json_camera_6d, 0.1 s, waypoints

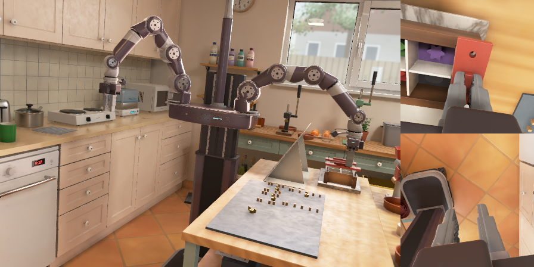R -447 -121 1694, -10 98 17, -93 -15 34, 27. L 696 141 1620, -10 98 17, -37 13 -92, 9. Base. Camera 486, 10 -98 -18
{"right": {"position": [-0.447, -0.121, 1.694], "rotation": [-0.364, 0.127, -0.923, -0.926, -0.152, 0.345], "gripper": 0.027}, "left": {"position": [0.696, 0.141, 1.620], "rotation": [0.925, 0.155, -0.347, -0.367, 0.128, -0.921], "gripper": 0.009}, "base": [0.000, 0.000, 0.000]}

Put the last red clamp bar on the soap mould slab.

{"right": {"position": [-0.447, -0.121, 1.694], "rotation": [-0.366, 0.126, -0.922, -0.926, -0.149, 0.348], "gripper": 0.027}, "left": {"position": [0.693, 0.147, 1.621], "rotation": [0.924, 0.155, -0.349, -0.369, 0.126, -0.921], "gripper": 0.000}, "base": [0.000, 0.000, 0.000]}
